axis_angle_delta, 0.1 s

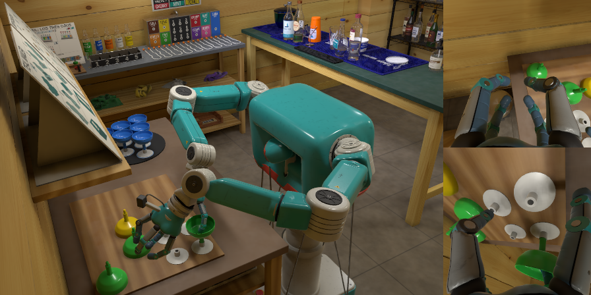R 511 75 71, 42 25 -87, -43 90 5, 104, tips 0 -57 124, 96 0 108, 0 61 121, -96 0 108. L 672 236 181, 69 -11 -71, 38 -78 50, 35, tips 0 24 123, 24 0 124, 0 -24 123, -25 0 123. Base. Camera 802 993 871, -37 -79 -49, -89 45 -5

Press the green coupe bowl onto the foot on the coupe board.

right position: -0.1 0.0 -1.4; rotation: -1.00 -0.04 0.04 3.1; gripper: 8.9; thumb: 0.0 -0.1 0.0; index: 0.0 0.0 0.0; middle: 0.0 -0.6 0.4; ring: 0.0 0.0 0.0
left position: 0.1 0.1 0.0; rotation: -0.70 0.71 -0.02 0.1; thumb: 0.0 -0.1 0.0; index: 0.0 0.0 0.0; middle: 0.0 -0.1 0.1; ring: 0.0 0.0 0.0
